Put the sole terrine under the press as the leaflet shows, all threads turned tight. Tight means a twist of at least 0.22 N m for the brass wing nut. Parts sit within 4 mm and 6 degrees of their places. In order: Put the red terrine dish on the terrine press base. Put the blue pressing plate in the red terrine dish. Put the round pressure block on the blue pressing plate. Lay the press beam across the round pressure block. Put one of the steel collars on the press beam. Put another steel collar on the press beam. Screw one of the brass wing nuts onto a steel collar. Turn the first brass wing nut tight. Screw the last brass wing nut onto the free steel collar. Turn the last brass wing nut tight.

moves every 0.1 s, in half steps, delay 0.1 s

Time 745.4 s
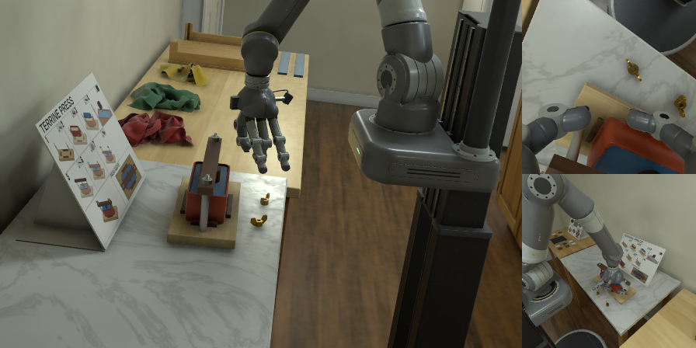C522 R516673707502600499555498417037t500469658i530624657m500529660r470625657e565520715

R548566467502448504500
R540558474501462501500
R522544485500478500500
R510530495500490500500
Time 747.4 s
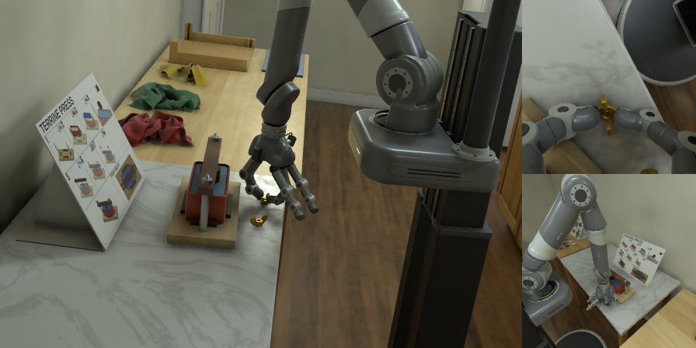C522 R524696702500600500579500439013t500479659i530624657m500515661r470625657e540530709

R500498500t500501498i500498502m500496497r500497502
R500486500500502500500t500502498i500493506m500495497r500493506
R497470500500506500500t500503499m500495498r500493506
R493450502500516500500t500504498i500492506m500494498r500492506
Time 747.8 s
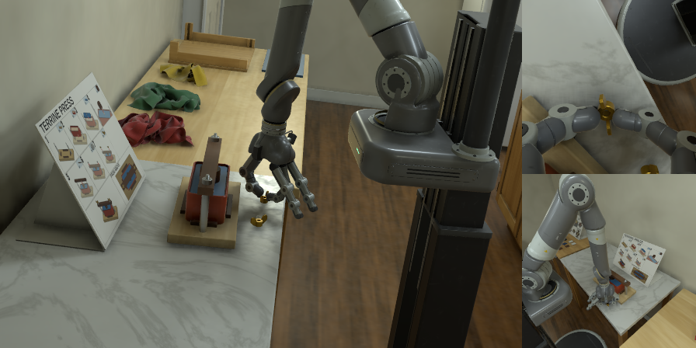C522 R524693702500600500578500437012t500479658i530619661m500514660r470619661e545527711

R489434503500528500500i500492506r500492506
R479418505500546500500t500505498i500492506r500492506
R472406507500560500500i500492505m500494497r500492505
R464408511497568500500i500492505r500492505
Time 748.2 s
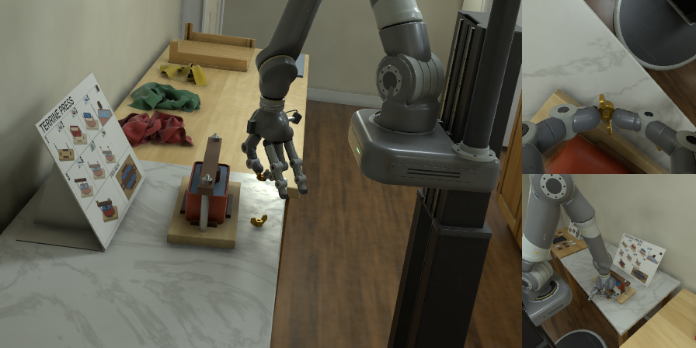C522 R520675703500600501553501415011t500479658i530610668m500514660r470610668e564517709

R454416515497570500500i500492505r500492505
R439430523497570500500i500492505r500492505
R426442526499570499500i500492504r500493504
R421450523499566499500
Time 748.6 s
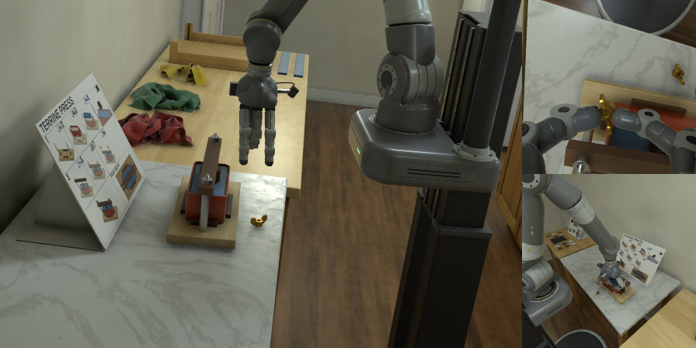C522 R507658707500600500501500400011t500479658i530600674m500514660r470600674e570513703

R419456519500560500500i500496502
R430470513500546500500i500496501
R444484506500528500500
R462502504501516501500
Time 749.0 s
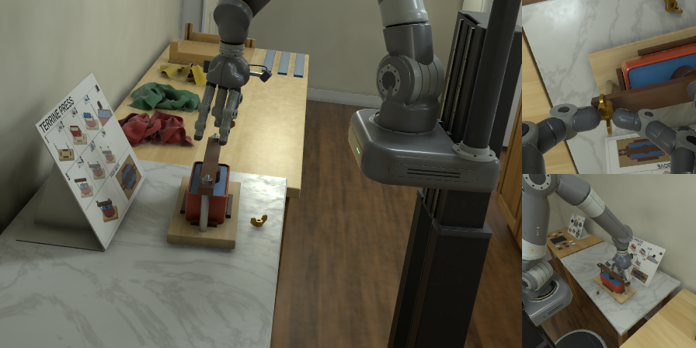C522 R492651710501600500466500406011t500479658i530594676m500514660r470599675e564516705

R482516502501510501500
R494512500
hold
R500500500
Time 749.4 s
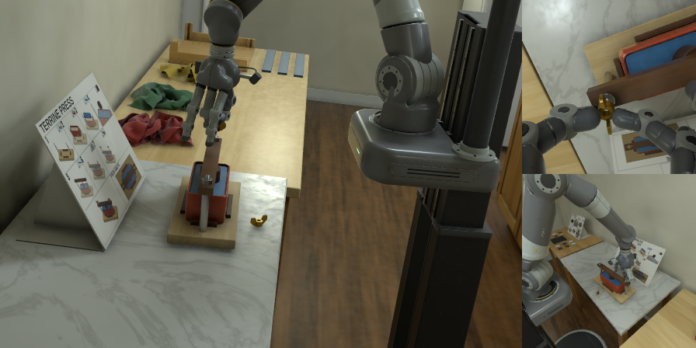C522 R489654711500600500461500408011t500479658i530594676m500514660r470599675e561517706

hold
hold
R500502500
R500504500
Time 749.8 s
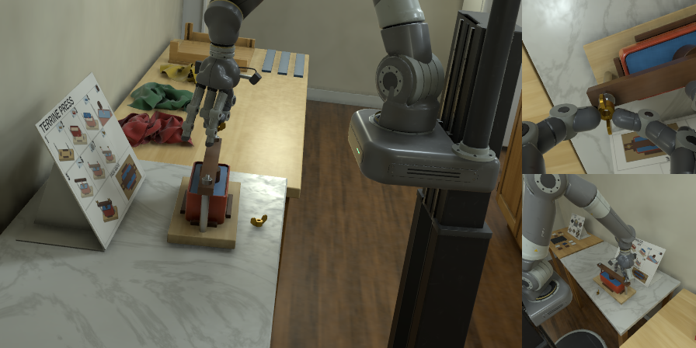C522 R489654711500600500461500408011t500479658i530594676m500514660r470599675e561517706

R500508500
R500512500
R500512500
R500510500500502500500
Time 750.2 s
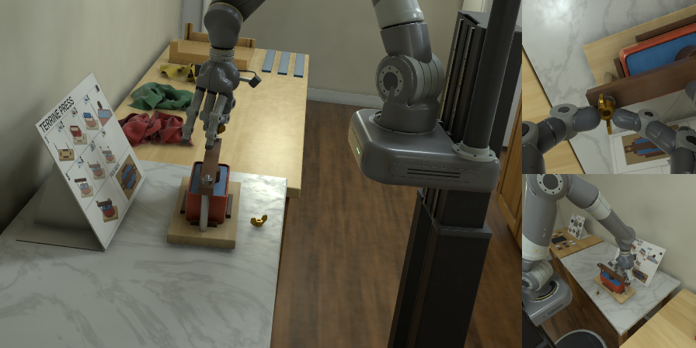C522 R489656710500600500461500408011t500480658i530594676m500514660r470599675e560518707

R500506500500534500500
R499504501500574500500e494498489
R499504501500592500500
R499504501500596500500
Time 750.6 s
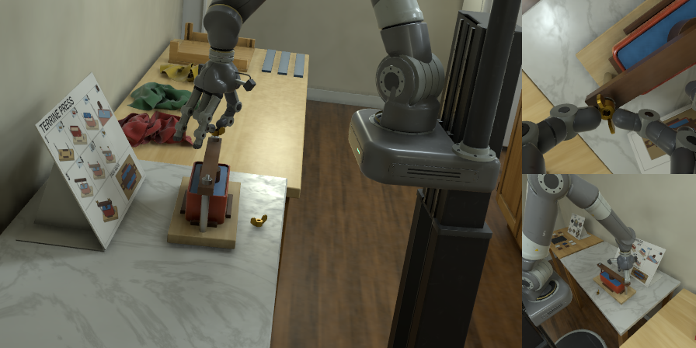C522 R489656711500600500424500435011t500480658i530594676m500514660r470599675e558518705

R499504501500598500500
R499504501500598500500
R500504503501596501500
R500504503501596501500
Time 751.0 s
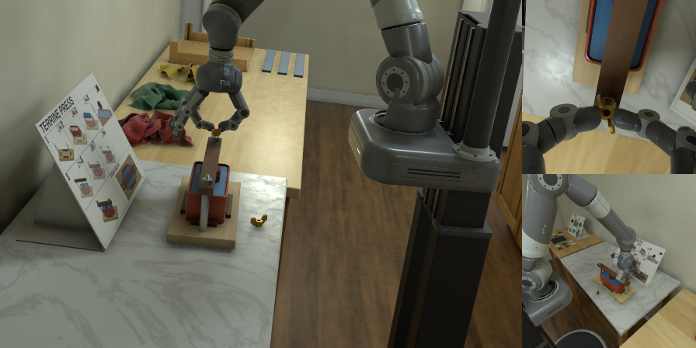C522 R489656711500600500400500504011t500479658i530594676m500514660r470599675e556517699

R501504501499596501500
R501504501499596501500
R501504501500596500500
R501504501500596500500e494500486
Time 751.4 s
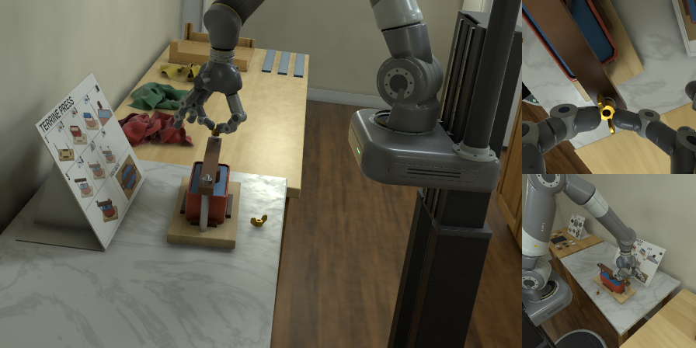C522 R489657712500600500429500571011t500480658i530594676m500514660r470599675e555516694

R501504501500596500500
R501504501500594500500
R500504500500564500500
R500504500
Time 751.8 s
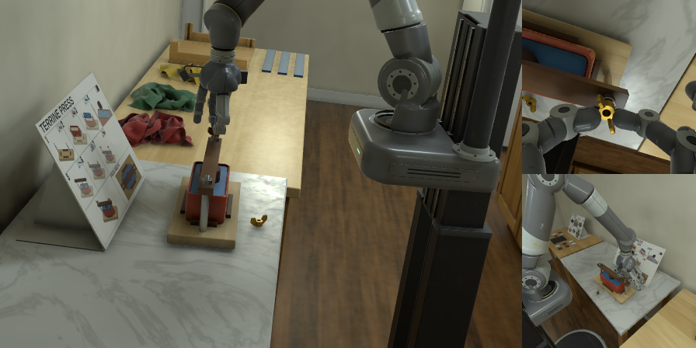C522 R489657712500600500486500599011t500479658i530594676m500514660r470599675e554516691

R500504500500504500500
hold
Rt500504499r500499500
Rt500502499m500497499
Rt500499500m500501500r500501500
Rt500498500m500502500r500501500
